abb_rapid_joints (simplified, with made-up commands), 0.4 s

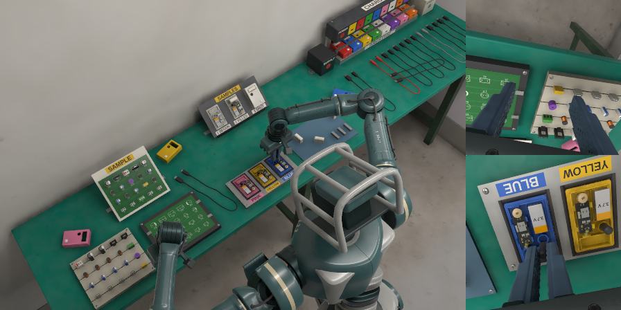R joints 111 36 -109 100 105 -81 60, 462 -150 72, 0 0 -100, 0 100 0, 9. L joints 125 90 -104 129 -91 101 -142, 344 392 133, 22 14 -97, -1 99 14, 60. Torso joints 264. Base. Camera -282 543 1474, 49 -33 -81, -60 -80 -3
T_ROB_R: MoveAbsJ [110.6,36.3,-109.4,100.3,105.3,-80.5,60.0], v10, fine, tool0;
T_ROB_R: g_MoveTo 9.4;
T_ROB_L: MoveAbsJ [125.0,89.6,-104.1,129.1,-90.7,101.2,-142.5], v10, fine, tool0;
T_ROB_L: g_MoveTo 60.4;
Set_torso [263.5];
Set_base [0.0,0.0,0.0];

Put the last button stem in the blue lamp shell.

T_ROB_R: MoveAbsJ [109.1,36.0,-109.9,100.1,104.4,-79.8,59.6], v30, fine, tool0;
T_ROB_R: g_MoveTo 8.8;
Set_base [0.1,-0.1,0.0];
